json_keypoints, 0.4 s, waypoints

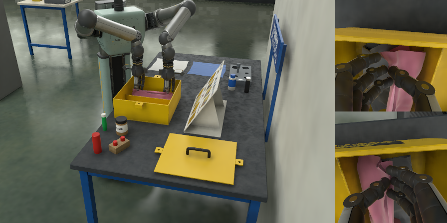R 421 -41 85, -1 -1 -100, -75 66 0, 0, tips 0 -11 145, 23 1 145, 0 6 148, -23 -3 145. L 545 97 86, 1 0 -100, 75 -67 1, 0, tips 0 4 144, 23 -25 146, 0 -13 147, -23 -1 145. Base. Camera 2048 -724 912, -76 42 -49, 47 88 1
{"right": {"points": [421.4, -39.7, 205.4, 428.3, -47.4, 85.4, 413.3, -34.1, 85.4], "thumb": [0.0, -10.5, 144.9], "index": [23.0, 1.0, 144.9], "middle": [0.0, 6.3, 148.4], "ring": [-23.0, -2.9, 145.1]}, "left": {"points": [544.3, 97.6, 205.9, 552.7, 90.8, 85.9, 537.8, 104.1, 85.8], "thumb": [0.0, 4.1, 143.8], "index": [23.0, -25.1, 145.8], "middle": [0.0, -13.3, 146.5], "ring": [-23.0, -1.3, 144.9]}, "base": [0.0, 0.0, 0.000]}

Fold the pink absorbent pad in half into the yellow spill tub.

{"right": {"points": [407.3, -27.9, 185.4, 414.2, -35.6, 65.4, 398.9, -22.1, 65.4], "thumb": [0.0, -3.3, 141.8], "index": [23.0, 0.2, 145.0], "middle": [0.0, -2.6, 144.7], "ring": [-23.0, -2.3, 144.5]}, "left": {"points": [530.1, 111.2, 185.5, 538.3, 104.4, 65.6, 523.4, 117.7, 65.5], "thumb": [0.0, -0.6, 141.3], "index": [23.0, -24.7, 145.7], "middle": [0.0, -8.7, 144.9], "ring": [-23.0, -0.9, 144.7]}, "base": [-0.1, 0.0, -0.001]}
